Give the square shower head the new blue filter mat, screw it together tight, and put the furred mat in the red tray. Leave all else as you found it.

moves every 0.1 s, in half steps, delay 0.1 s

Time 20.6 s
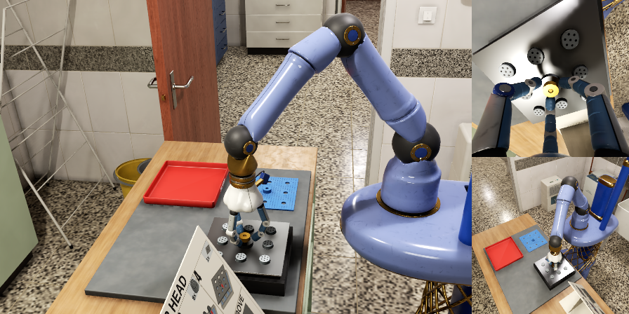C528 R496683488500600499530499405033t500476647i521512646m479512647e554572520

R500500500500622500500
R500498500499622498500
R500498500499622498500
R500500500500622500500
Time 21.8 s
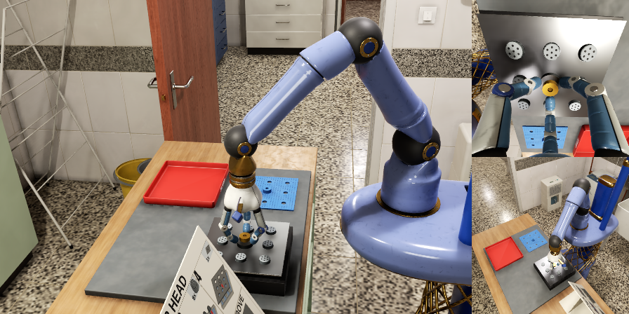C528 R496683488501600500430500571034t500475647i521512646m478512647e559570503

R500500500500622500500e511504465
R502500499500622500500
R499500498500622500500
R500498500500622500500
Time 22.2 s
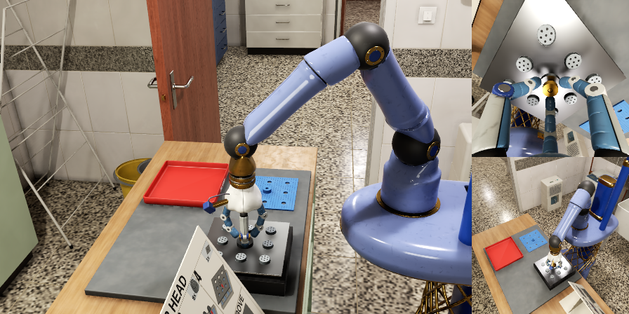C528 R496683488500600500511500599034t500475647i521512646m478512647e561571496

R500500500500614500500
R500500500500572500500
R500500500500528500500
hold
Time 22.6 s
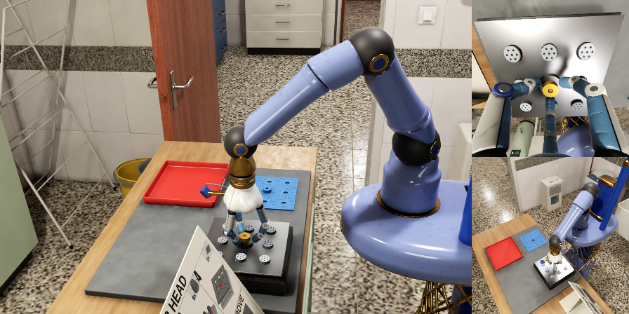C528 R496683488500600500570500572034t500475647i521512646m478512647e562573491

hold
R500500500500494500500t500503500i498499500m503499500
R500498500500492500500t500505500i496498500m505497500
Rt500505500
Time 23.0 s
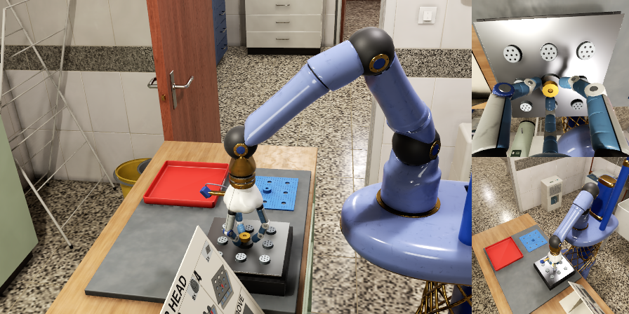C528 R496683488500600500568500573032t500476647i521512646m479512647e562573491

Rt500505500i496498500m505497500
R500500500501496502500t500505500i496498500m505497500
R500500500501490502500t500505500i500499500m501500500
R501500502500472500500t500503498i496497498m506497497
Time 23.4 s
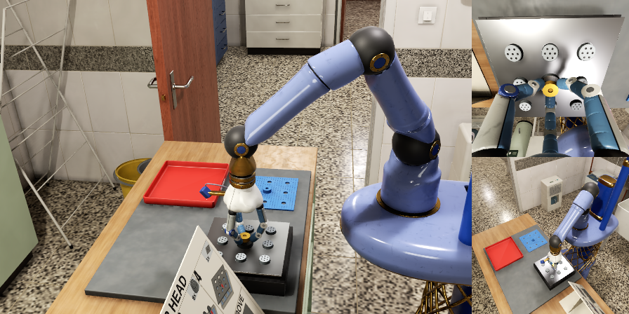C528 R496683488500600500566500575023t500481647i517511647m483510648e562572491

R501500502500452500500t500507496i490494495m511494494
R501500502500420500500t500510494i486492492m516491491
R500500500500394500500i487493493m515492492
R500498500502380499500
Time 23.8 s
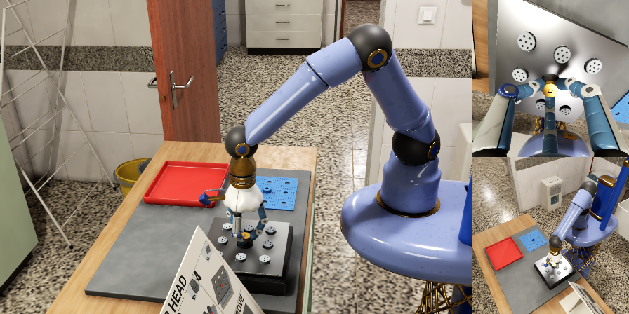C528 R496683488500600500527500596021t500482646i516509646m484509647e562572494

R501498502500378500500i488494494
R501498502500378500500
R501498502501378502500
R501498502501378502500
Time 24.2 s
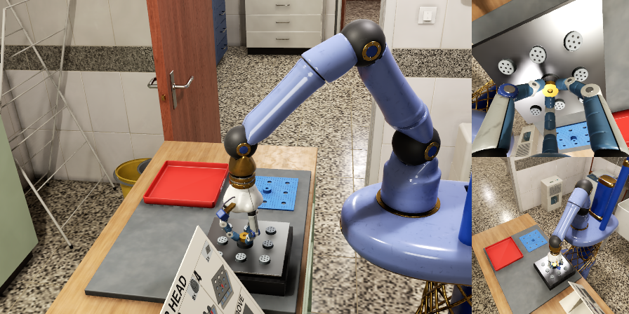C528 R496683488500600500442500582021t500482646i516509646m484508647e560571500

R501498502500378500500
R501498502502380499500
R501498502502378499500
R501498502500378500500
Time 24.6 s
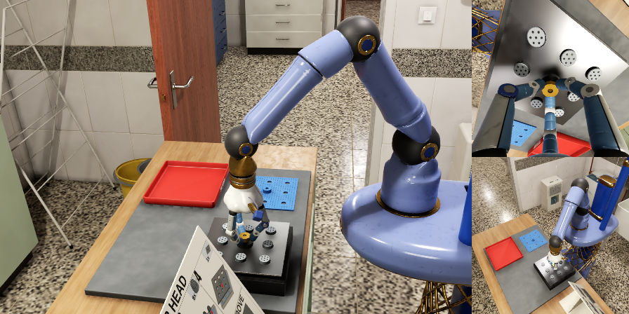C528 R496683488500600500400500507021t500482646i516509646m484509647e558570505

R499498503500378500500
R499498503500378500500
R498498501500378500500
R499498503500380500500
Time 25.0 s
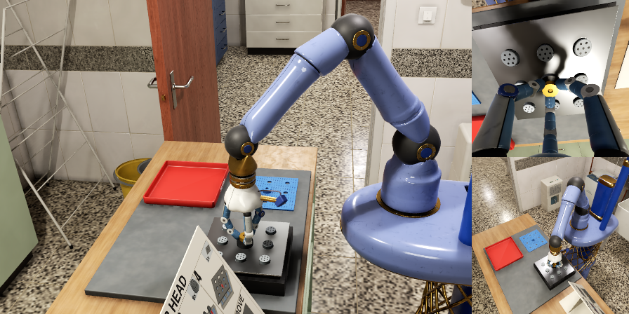C528 R496683488500600500432500426021t500482646i516509646m484509647e557571511

R501498502501380502500
R500498500503378501500
R500498500502378499500
R498498501500378500500
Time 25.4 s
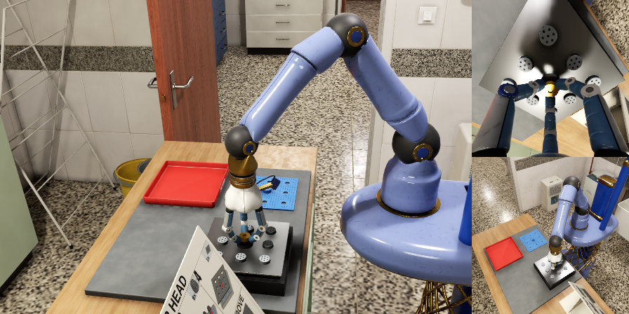C528 R496683488500600500514500401021t500482646i516509646m484509647e555571517

R500498500500378500500
R500498500501378502500
R500500500501378502500
R501500502500378500500
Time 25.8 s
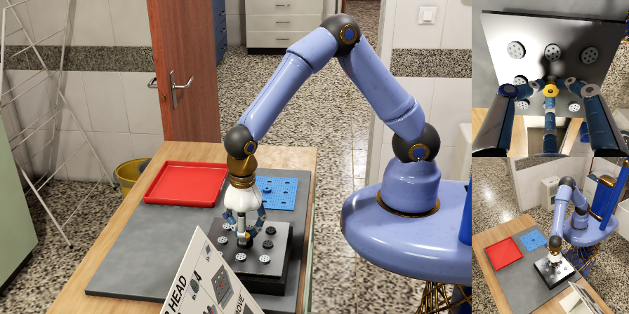C528 R496682488500600500586500448021t500482646i516509646m484509647e553573523

R501498502500386500500
R500498500500428500500
R500498500500472500500
Ri489495495
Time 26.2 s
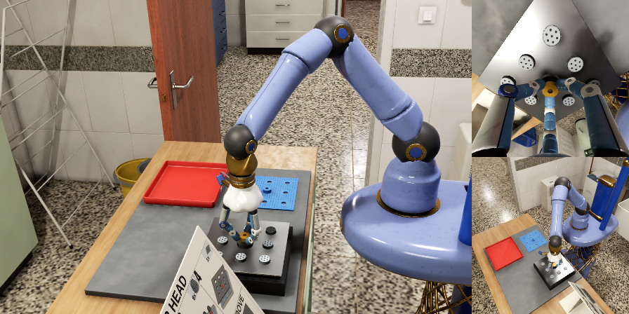C528 R496682488500600500599500511020t500482646i516509646m483509647e550575529

Rt500506498i493497497m511495495
hold
Rm512495494
hold
R501498502
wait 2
R501498502500496500500t500503499i496498499m506497498
R501498502500494500500t500501500i499500500m501500500
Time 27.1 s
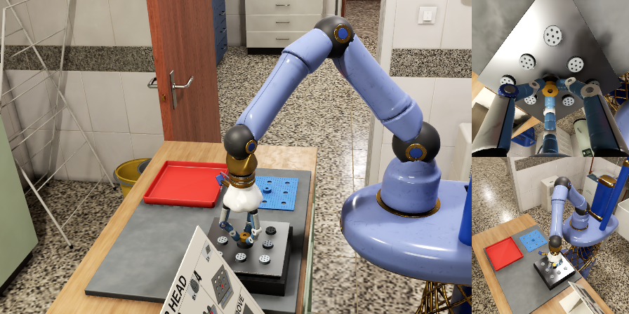C528 R496682488500600500599500512021t500482646i516509646m483509647e550575530

R501498502500494500500t500499500i501500500m499501500
R500498500500502500500t500498500i502501500
R500500500500532500500t500498499m499501499
R500500500500564500500t500497500i503502500m498501500
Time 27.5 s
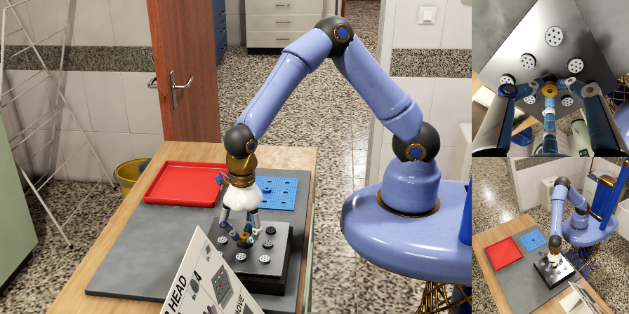C528 R496682488500600500599500514025t500480647i517510646m481510647e550575530

R502500499500594500500t500497500m497502500
R500498500500612500500m497502500
R500498500500620500500t500498500
R500500500500622500500i502501500
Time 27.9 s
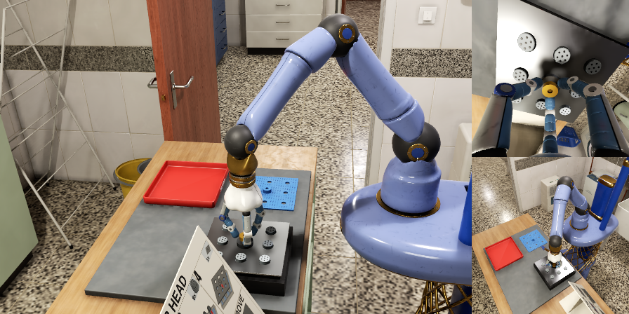C528 R496682488500600500588500453031t500477647i519512646m479512647e552573525

R500500500499622498500
R500498500497620499500
R500498500500620500500m501500499
R500500500500622500500
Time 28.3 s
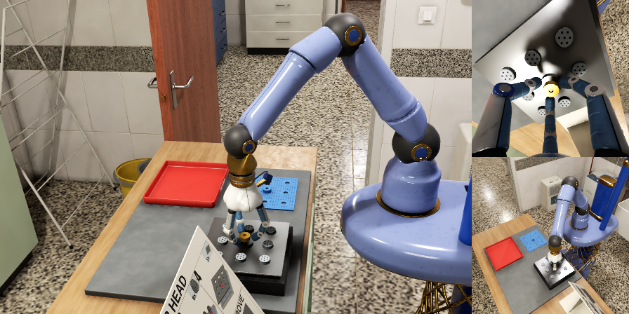C528 R496682488500600500519500402034t500476646i521512646m478512647e555571519

R499500498500622500500
R500500500500622500500
R501498502499620498500
R500500500497622499500
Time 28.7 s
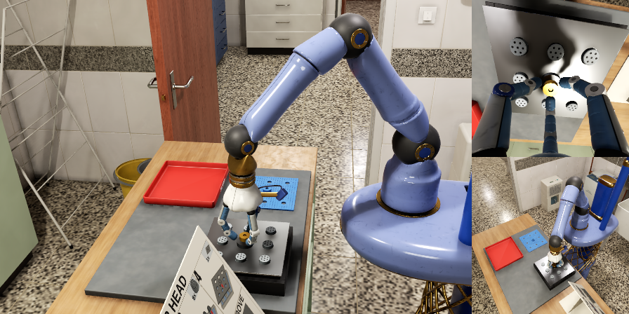C528 R496682488500600500436500423033t500476646i521513646m479512646e556571512

R500500500498622501500
R500500500500620500500
R500498500500622500500
R500498500500622500500
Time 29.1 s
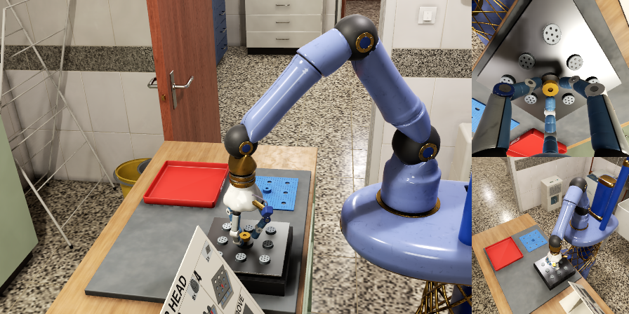C528 R496682488500600500400500501033t500476646i521513646m479512646e558570507

R500500500500622500500e510500467
R501500502498620501500
R500500500498620501500
R500500500499622498500
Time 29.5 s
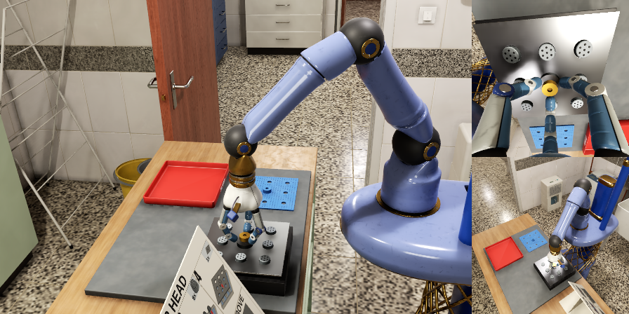C528 R496682488500600500438500578033t500476646i521513646m479512646e560570501

R502500499499622498500
R500500500500622500500
R500498500500622500500
R500498500500614500500
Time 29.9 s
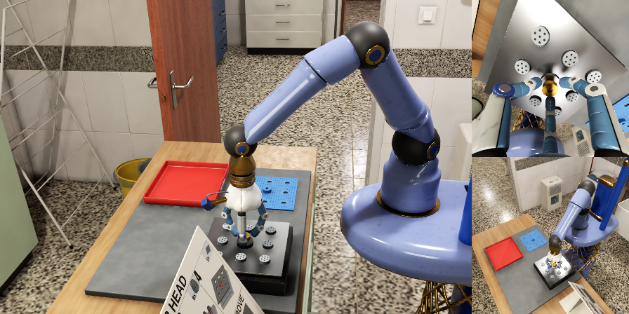C528 R496682488500600500522500598033t500476646i521513646m479512646e561571495

R500500500500572500500
R500500500500528500500
R500500500
hold
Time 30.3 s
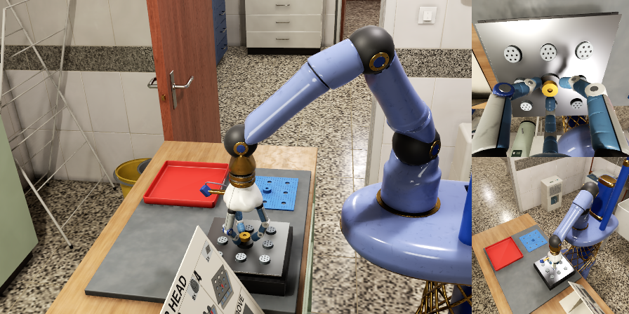C528 R496682488500600500570500571033t500476646i521513646m479512646e562572491

hold
hold
R500500500500496500500t500505500i497498500m503498500
R500500500500492500500
Rt500505500i497498500
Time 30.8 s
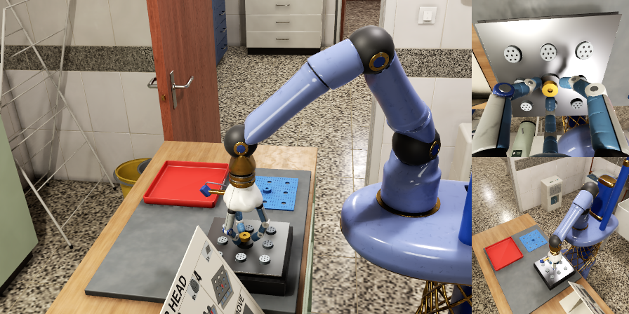C528 R496682488500600500569500572032t500476647i521512646m479512646e562572492

Rt500505500i496498500m503498500
R501500502500496500500t500505500i496498500m503498500
R501500502500490500500t500499500m503498501
R503500501500474500500t500503498i498499499m502499499
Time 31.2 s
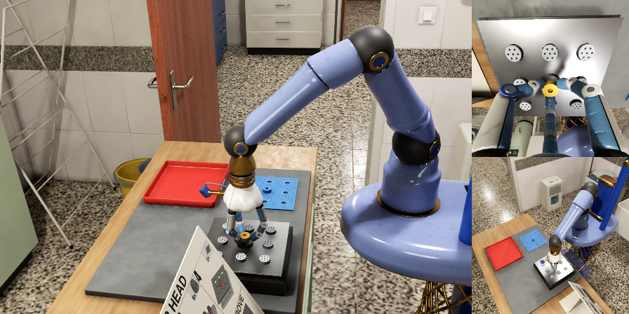C528 R496682488500600500566500575023t500481647i517510647m482510646e562572492

R502500499501452502500t500508496i494496496m507496496
R500500500501420502500t500513495i489493494m512494494
R501500502502394499500t500513494i488492493m513493493
R501498502502380499500t500512495
